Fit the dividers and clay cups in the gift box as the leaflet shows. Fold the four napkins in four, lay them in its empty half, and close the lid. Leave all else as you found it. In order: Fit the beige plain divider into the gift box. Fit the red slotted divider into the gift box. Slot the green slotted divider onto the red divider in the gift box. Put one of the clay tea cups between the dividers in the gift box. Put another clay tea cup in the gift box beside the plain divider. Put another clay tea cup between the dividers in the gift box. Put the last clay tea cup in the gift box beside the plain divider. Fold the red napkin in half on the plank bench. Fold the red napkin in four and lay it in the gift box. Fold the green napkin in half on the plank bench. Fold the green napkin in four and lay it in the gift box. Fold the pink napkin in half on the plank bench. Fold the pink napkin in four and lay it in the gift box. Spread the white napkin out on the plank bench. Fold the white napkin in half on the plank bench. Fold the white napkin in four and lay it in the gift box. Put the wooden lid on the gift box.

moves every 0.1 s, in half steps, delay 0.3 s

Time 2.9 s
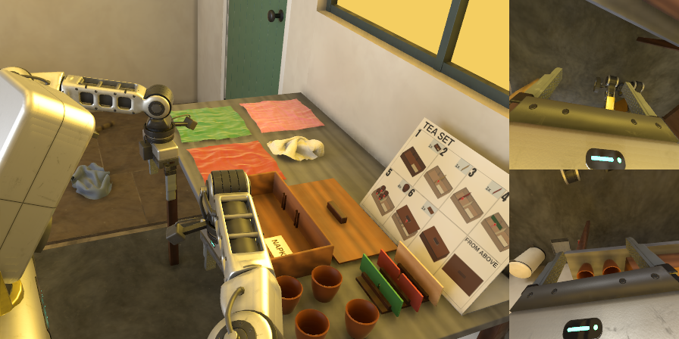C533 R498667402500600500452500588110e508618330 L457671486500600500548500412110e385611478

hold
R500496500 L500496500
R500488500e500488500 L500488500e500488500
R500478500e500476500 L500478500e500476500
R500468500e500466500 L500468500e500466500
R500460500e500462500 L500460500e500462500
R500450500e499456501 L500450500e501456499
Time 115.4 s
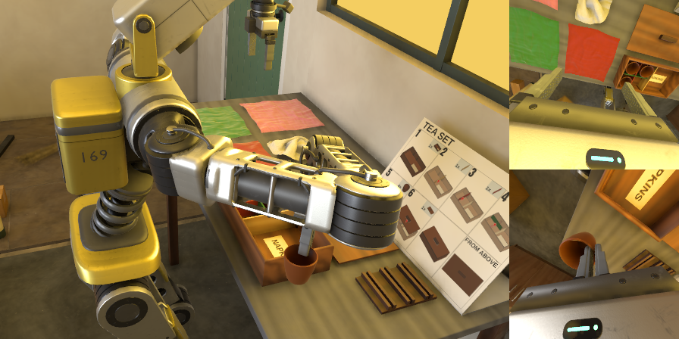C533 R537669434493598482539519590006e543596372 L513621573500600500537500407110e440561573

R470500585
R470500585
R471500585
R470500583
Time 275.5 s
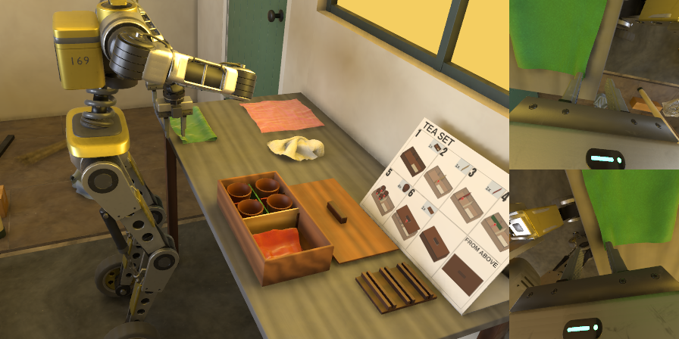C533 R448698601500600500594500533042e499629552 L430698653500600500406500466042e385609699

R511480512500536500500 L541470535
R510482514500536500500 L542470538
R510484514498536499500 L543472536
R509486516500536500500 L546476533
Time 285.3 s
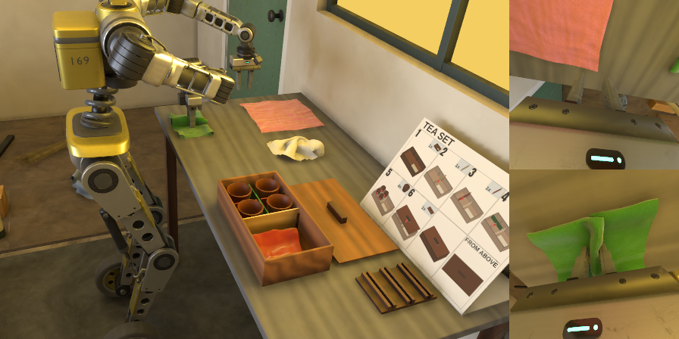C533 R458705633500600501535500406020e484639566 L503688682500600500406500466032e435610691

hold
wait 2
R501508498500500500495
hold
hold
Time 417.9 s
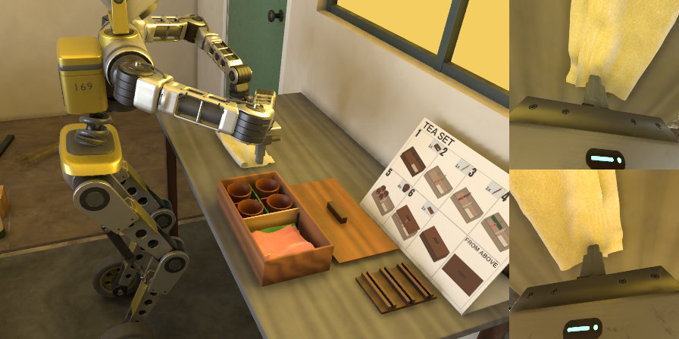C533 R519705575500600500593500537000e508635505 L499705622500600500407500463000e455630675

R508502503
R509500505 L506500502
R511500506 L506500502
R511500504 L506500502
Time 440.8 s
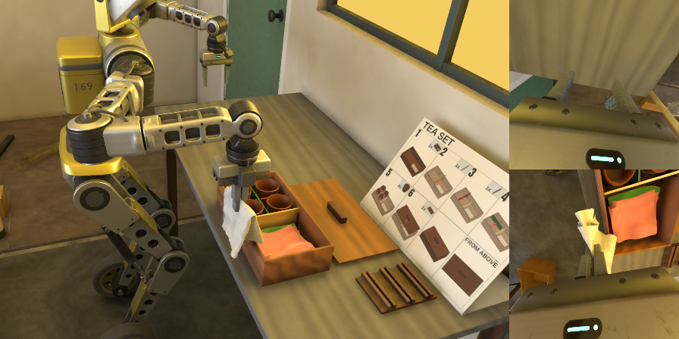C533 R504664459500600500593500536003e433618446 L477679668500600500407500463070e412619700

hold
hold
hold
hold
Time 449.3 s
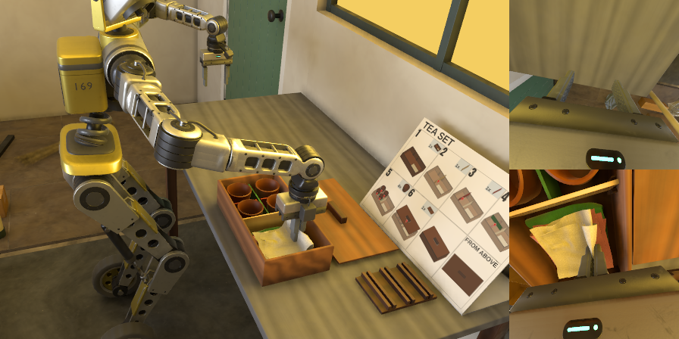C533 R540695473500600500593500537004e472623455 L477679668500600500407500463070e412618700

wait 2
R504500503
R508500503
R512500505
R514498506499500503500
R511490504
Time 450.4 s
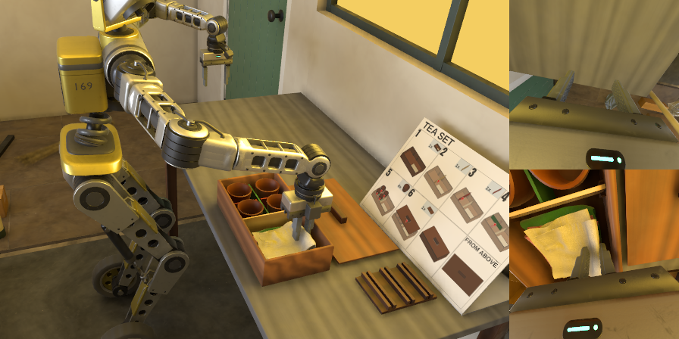C533 R543694474499600500593501537019e475624457 L477679668500600500407500463070e412618700

R498466501
R496462500
R494462496
R494466496
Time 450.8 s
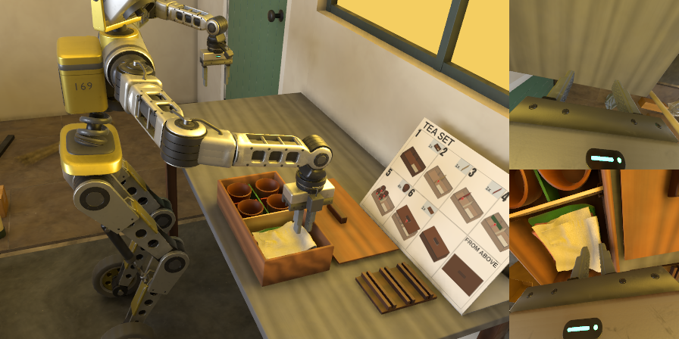C533 R543688474499600500593501537019e474623457 L477679668500600500407500463070e412618700

R495474498
R497486499
hold
hold
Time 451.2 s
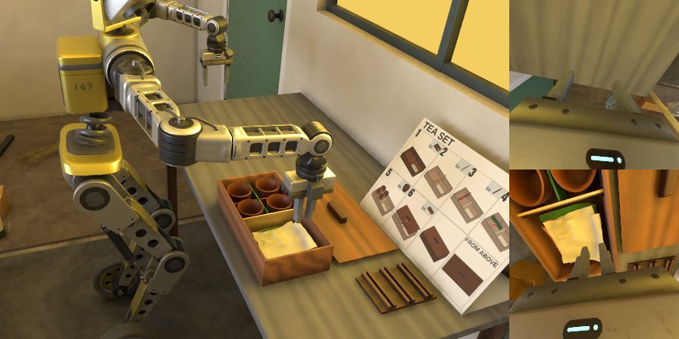C533 R542680474500600500593501537019e472622456 L477679668500600500407500463070e412618700

R503504496
R504508494
R504516487
R508522480502500499500
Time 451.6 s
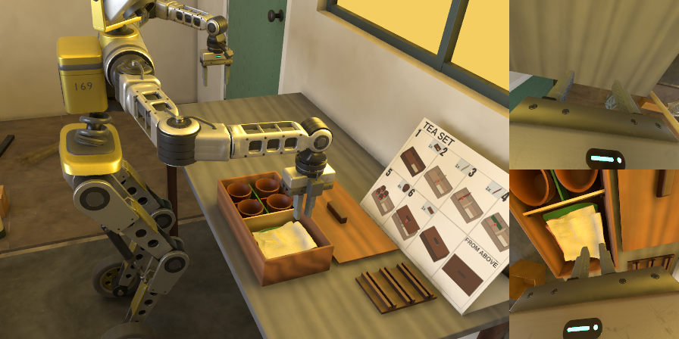C533 R542678473499600500593501537019e472622455 L477679668500600500407500463070e412618700

R508528476
R510530475
R509530478
R507530483
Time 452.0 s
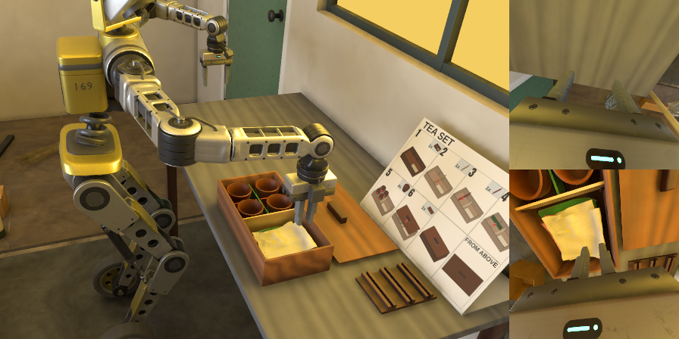C533 R543682470500600500593500537019e473622456 L477679668500600500407500463070e412618700

R506528490
R505528497
R506528499
R504526500
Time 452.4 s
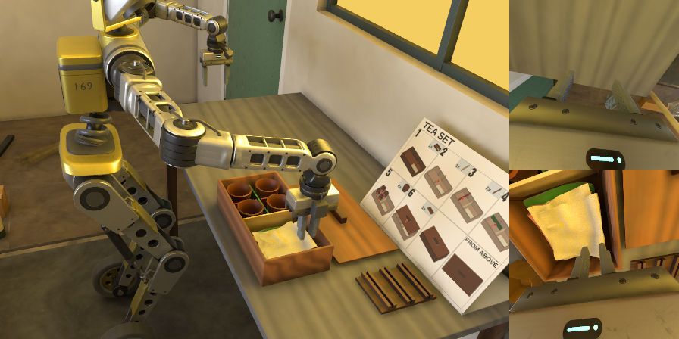C533 R545688466500600500593500537019e474623456 L477679668500600500407500463070e412618700

R504524500
R502520499
R502516499
R502512499
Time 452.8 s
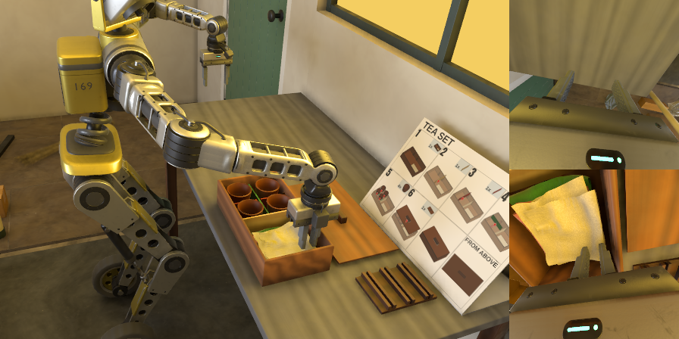C533 R546694465500600500593500537019e476625458 L477679668500600500407500463070e412618700

R501510502
hold
R500502500
hold
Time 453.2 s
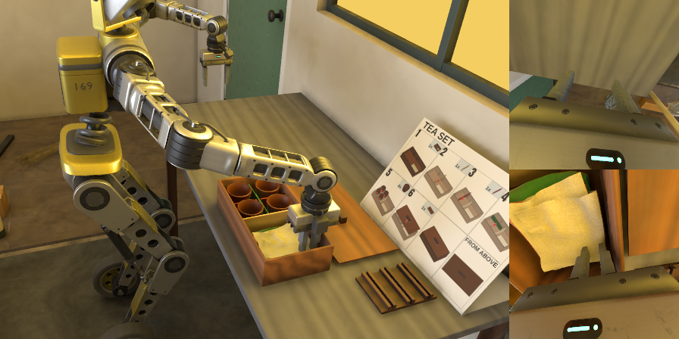C533 R546698465500600500593500537019e477625458 L477679668500600500407500463070e412618700

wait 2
R500494500
R500488500
R500478500
R498468501
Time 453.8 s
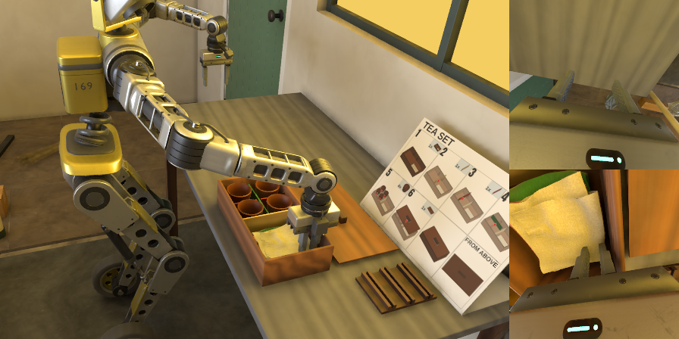C533 R546698465500600500593500537019e477626458 L477679668500600500407500463070e412618700

R498460501
R498456501
R503456505
R505460509
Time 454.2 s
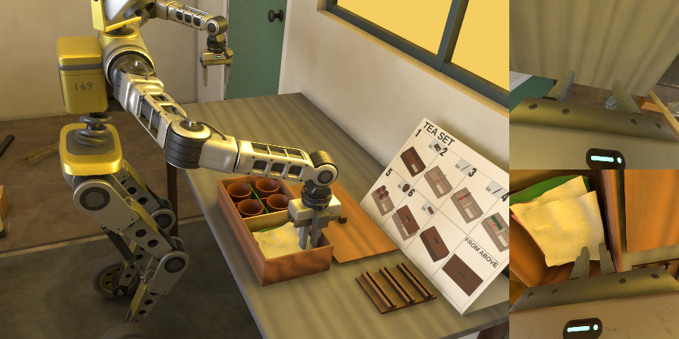C533 R546692465500600500593500537019e476624457 L477679668500600500407500463070e412618700

R512466523499500498500
R518474536499500498522
R527480549
R531486558
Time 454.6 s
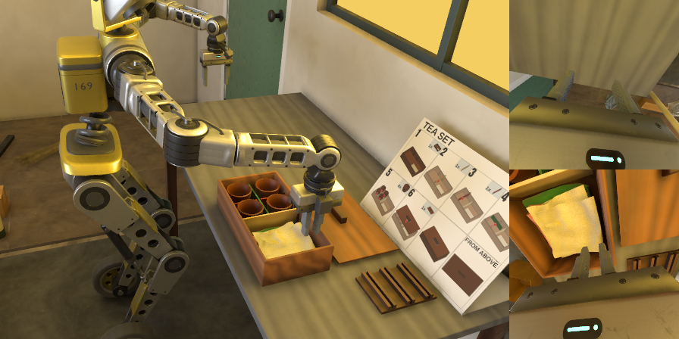C533 R547683468500600500593500536019e476623458 L477679668500600500407500463070e412618700

R533492562
R534496559e543490532
R534500559e542488535
R533502557500500500505
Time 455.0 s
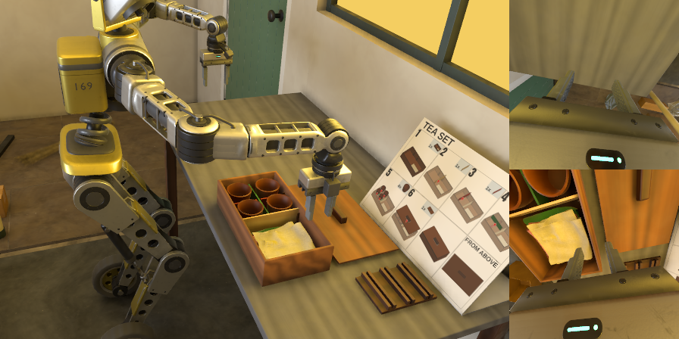C533 R553680478501600500593499537041e481623461 L477679668500600500407500463070e412618700

R533510557
R534514554
R531516554
R531516552
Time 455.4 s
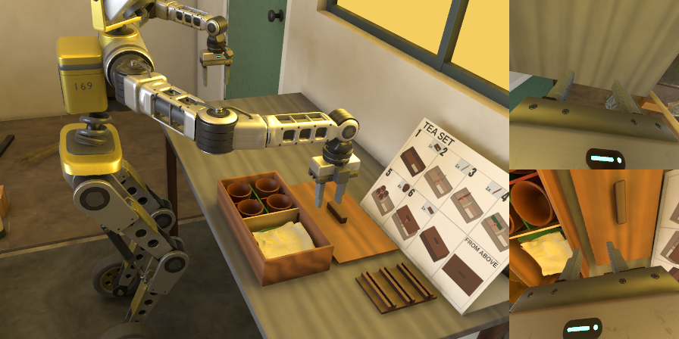C533 R560680491500600500593500537046e490622469 L477679668500600500407500463070e412618700

R527518545
R522524534
R513530522
R510532515
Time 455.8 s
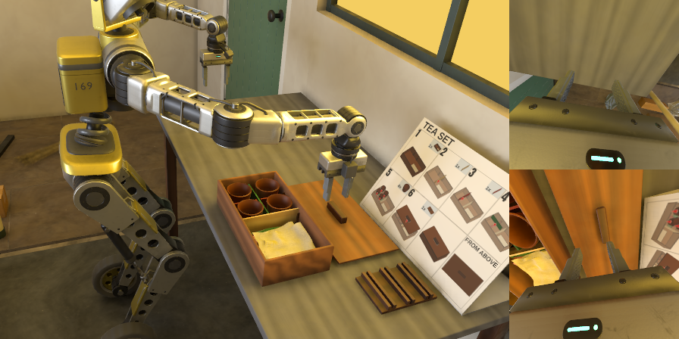C533 R568684504500600500593500537046e499624481 L477679668500600500407500463070e412618700

R505532511
R504528507
R501520502
R501512502
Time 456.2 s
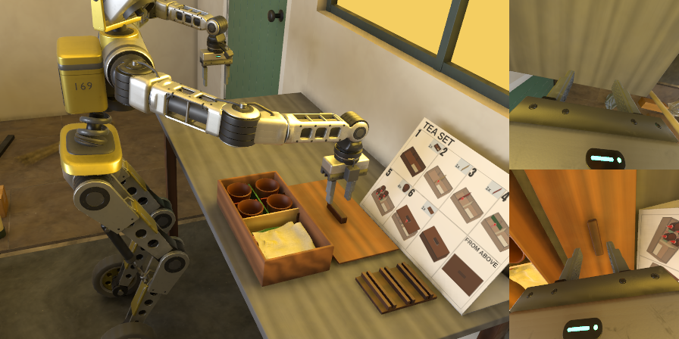C533 R570690507500600500593500536046e502626485 L477679668500600500407500463070e412618700

R501506502
hold
hold
hold
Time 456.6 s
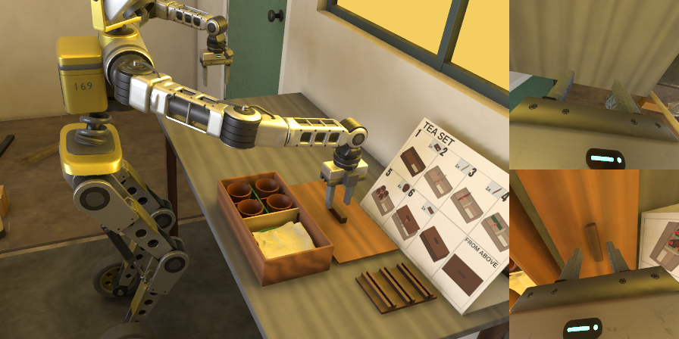C533 R570694508500600500593500536046e502628486 L477679668500600500407500463070e412618700

R500502500
R500506500
R500510500
R500516500
R500520500
R502522499
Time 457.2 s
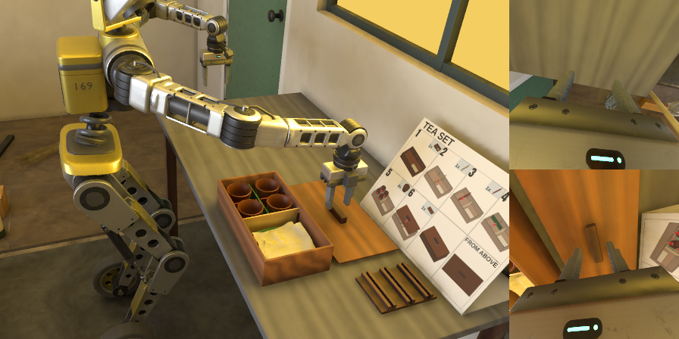C533 R570695508500600500593500536046e502628486 L477679668500600500407500463070e412618700

R502520499
R499516498
R499512498
R500508500
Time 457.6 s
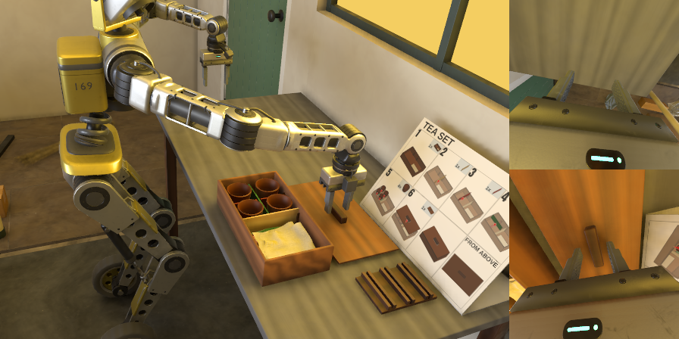C533 R571699508500600500593500537046e503630487 L477679668500600500407500463070e412618700

R501504502
hold
hold
R500500500501500502460
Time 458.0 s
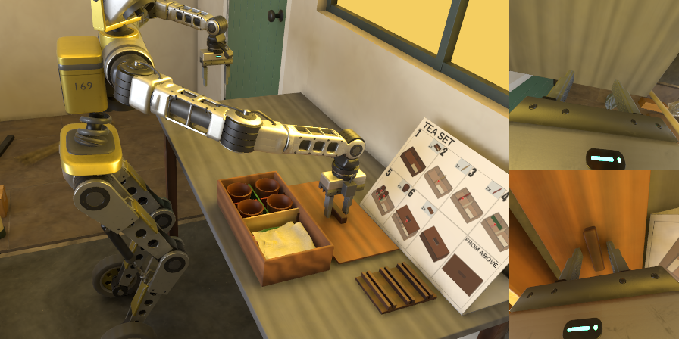C533 R570702508500600500593500537046e503631488 L477679668500600500407500463070e412618700

R500500500501500502460
R500500500500498500460
hold
hold
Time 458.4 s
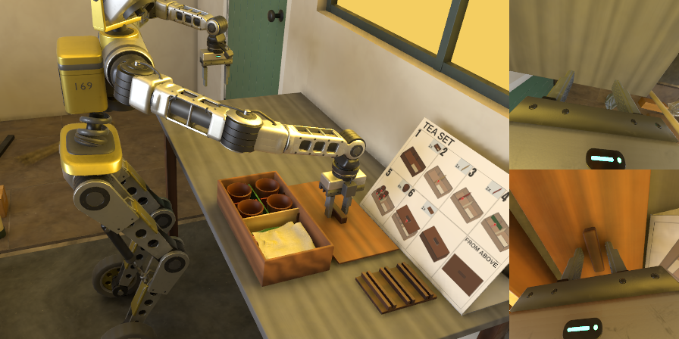C533 R571702508500600500593500536019e503632489 L477679668500600500407500463070e412618700

hold
R500498500
R500494500
R500488500
R500482500
R499476498499502498500
R497470499
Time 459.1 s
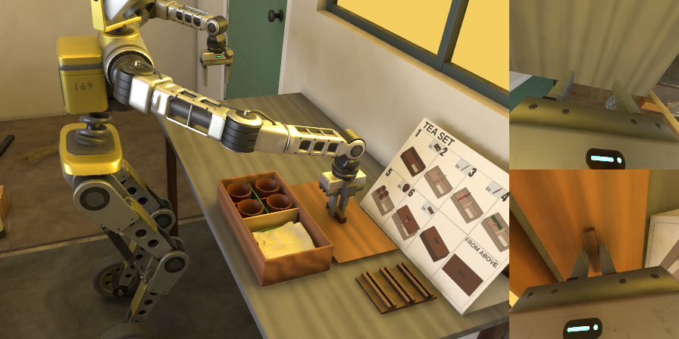C533 R570701508500600500593500537020e503631488 L477679668500600500407500463070e412618700

R496468497
R497468499 L500500500
R496470500
R496472502
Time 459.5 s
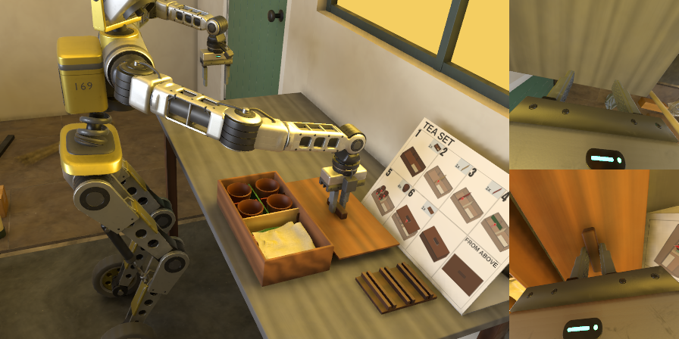C533 R570697508500600500593500537020e502629486 L477679668500600500407500463070e412618700

R497478499 L498500501
R499486498
R500492500
L500500500
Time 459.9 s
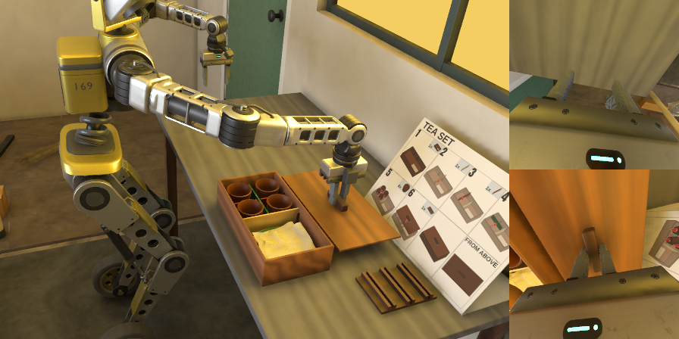C533 R570691508501600500593499537020e501627485 L477679668500600500407500463070e412618700

hold
hold
R500494500
R498486501
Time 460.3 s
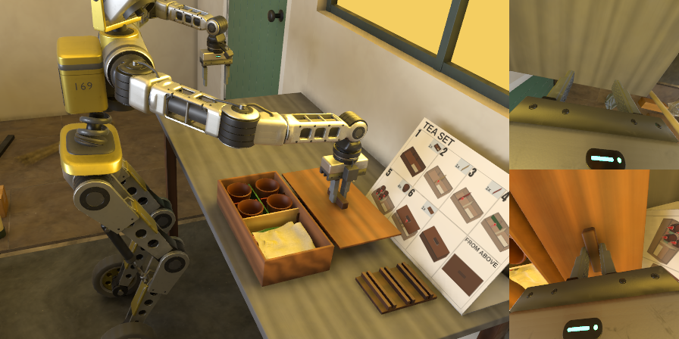C533 R569689507500600500593500537020e501626484 L477679668500600500407500463070e412618700

R498476501
R497468499
R494464496499500503500
R489462496
R480464492
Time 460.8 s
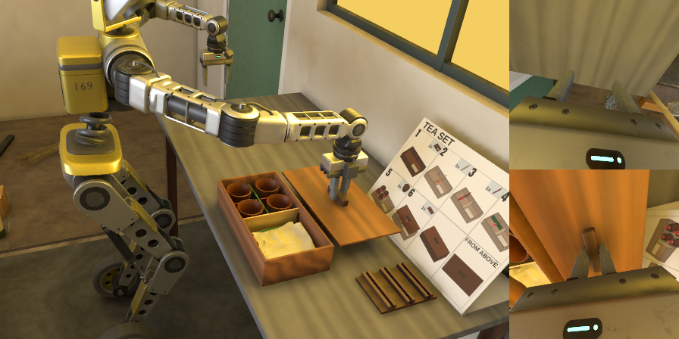C533 R569687508501600500593500537020e501625484 L477679668500600500407500463070e412618700

R469468487
R459476480
R450484480
R447490480
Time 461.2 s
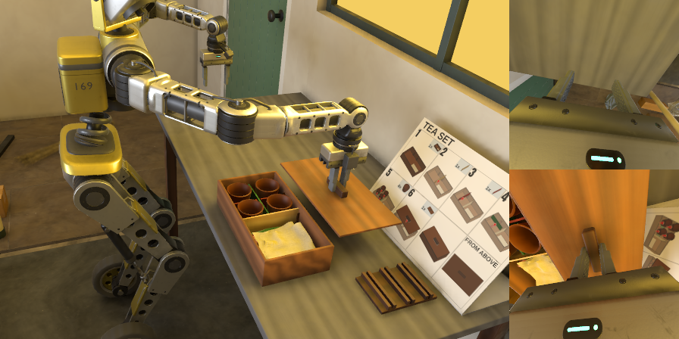C533 R567679507499600499593501537020e500622481 L477679668500600500407500463070e412618700

R444492479
R444496477
R443498475
R443500475
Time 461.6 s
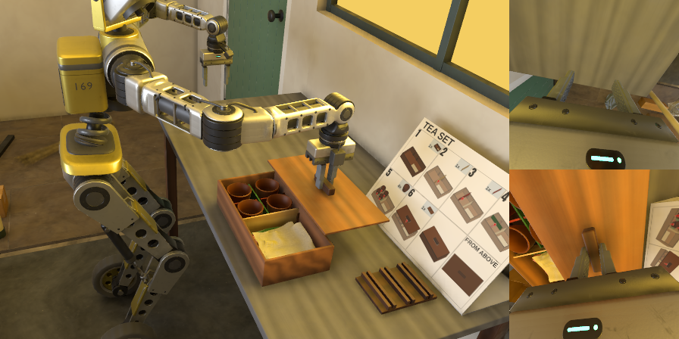C533 R556676502500600499593500537020e492621471 L477679668500600500407500464070e412618700

R444500477
R446500478
R449502479
R453504481
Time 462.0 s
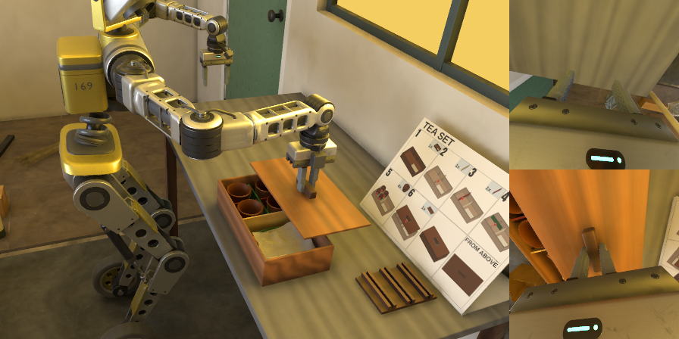C533 R544675497500600499593500537020e481621461 L477679668500600500407500463070e412618700

R458506483
R466508486
R471510488
R477510489
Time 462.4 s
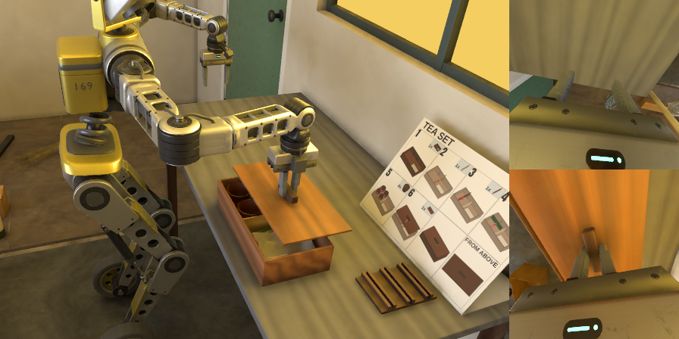C533 R533676492500600499593501537020e471621455 L477679668500600500407500463070e412618700

R482508491
R487504496
R492502497
hold
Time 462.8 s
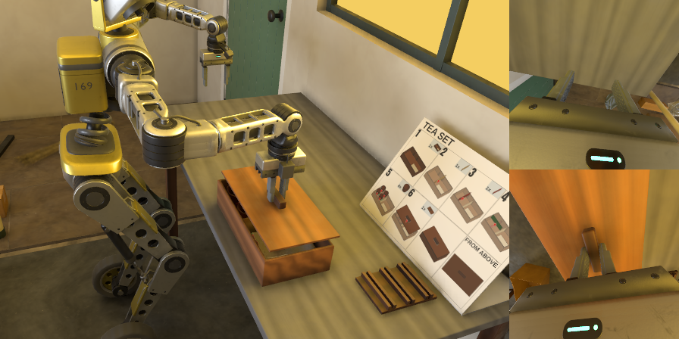C533 R526679489499600499593501537020e465621452 L477679668500600500407500463070e412618700

R497498499
hold
R499498498 L500500500
R500498500
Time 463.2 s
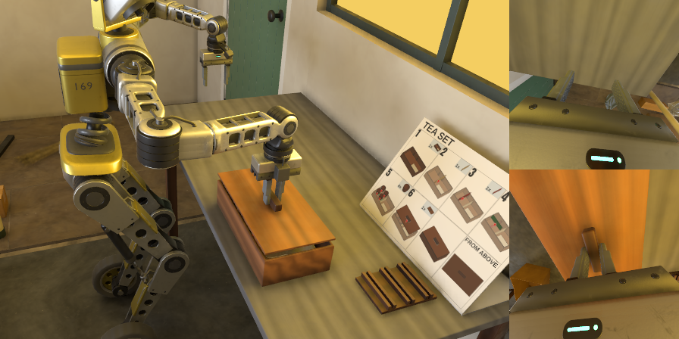C533 R524680489499600499593501537020e463621451 L477679668500600500407500463070e412618700

R501500502
R501502502
R500504500502500499500
R500504500
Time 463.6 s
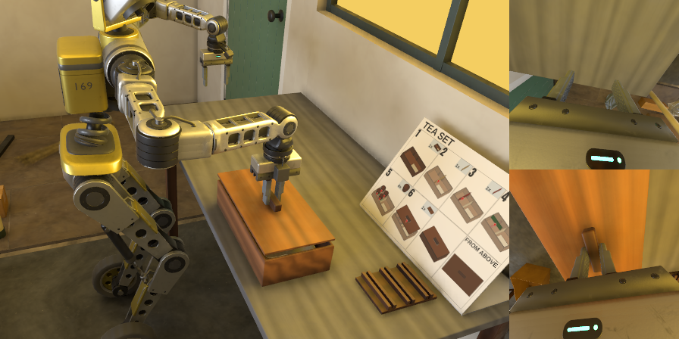C533 R524680489499600499593501537020e463621451 L477679668500600500407500463070e412618700

R500506500
R502508499
R500506500
R500504500
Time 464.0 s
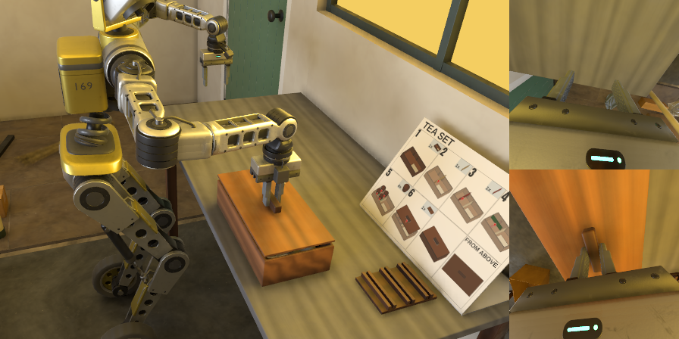C533 R524682489500600500593500537020e463621451 L477679668500600500407500463070e412618700

R500504500502500499500
R500504500
R498504501
hold
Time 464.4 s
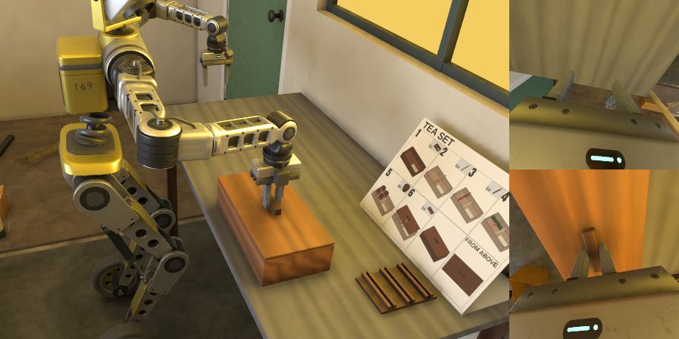C533 R524683489500600501593500537020e463621451 L477679668500600500407500463070e412618700

R501502502
R500504500
hold
L500500500
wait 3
R500508500
hold
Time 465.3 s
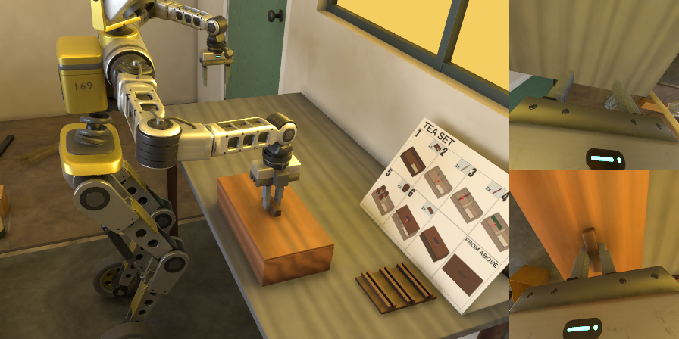C533 R524684489500600501593500537020e463621451 L476679668501600500407501463070e412618700

R500512500
hold
R500516500
hold
R500520500
hold
R500522500
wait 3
R500518500
R500512500
R500506500
R500504500500500500530
L502500499
hold
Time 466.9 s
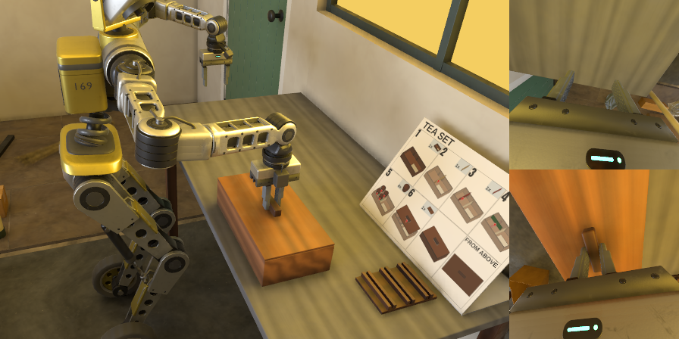C533 R524684489500600501593499537020e463621451 L477679668500600500407500463070e412619700

hold
R500496500500500500510
R500486500
R500472500500500500510
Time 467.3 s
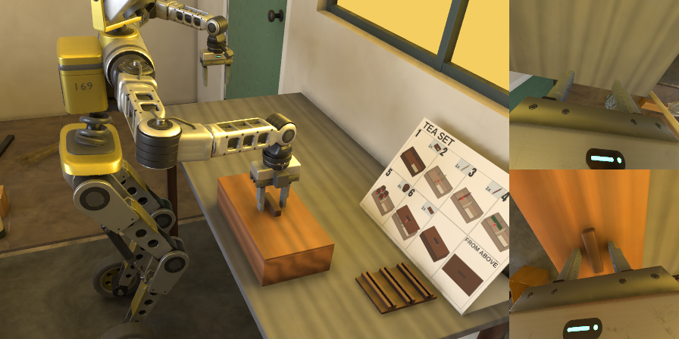C533 R524684489500600501593499537050e463621451 L477679668500600500407500463070e412618700

R499456498
R499444498
R492438497
R486436494
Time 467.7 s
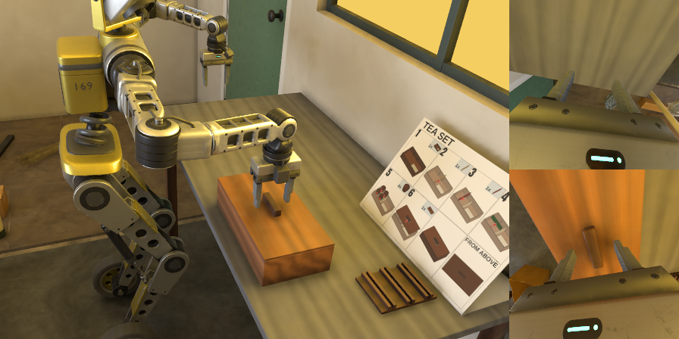C533 R524680489500600501593500537070e462621451 L477679668500600500407500463070e412618700

R478438491e486504494
R472448489e483506493
R472462489e480504492
R475474490e481500494
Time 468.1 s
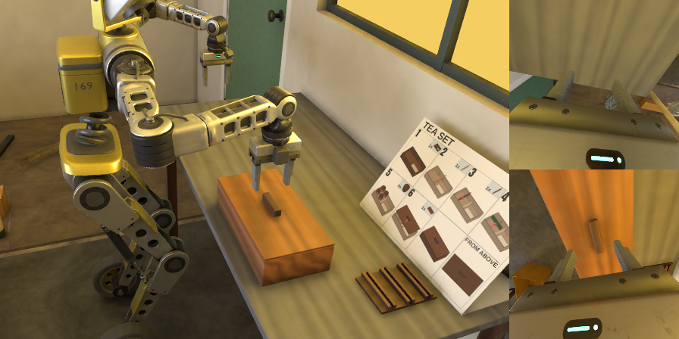C533 R522666488500600501593499537070e461620450 L477679668500600500407500463070e412618700

R484488495e488502495 L498500501
hold
hold
hold
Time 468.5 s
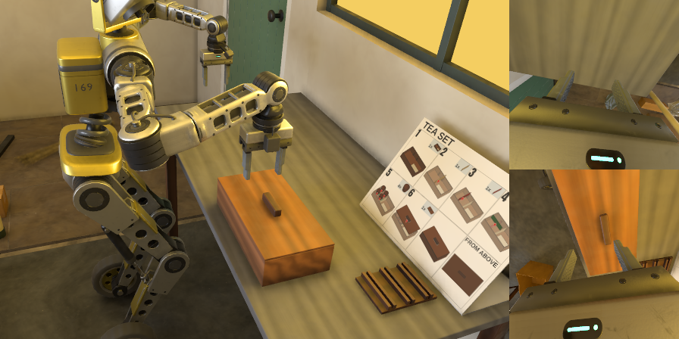C533 R516658485501600501593499537070e456621449 L477679668500600500407501463070e412619700

R499500498 L502500499
hold
hold
hold
hold
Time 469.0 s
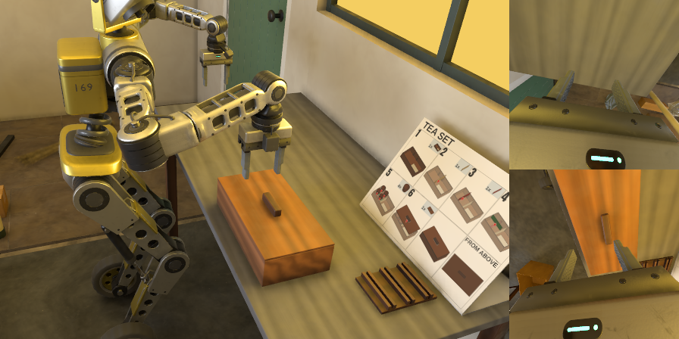C533 R516658485500600501593500537070e456621449 L477679668500600500407500464070e412619700

hold
hold
hold
L498500501
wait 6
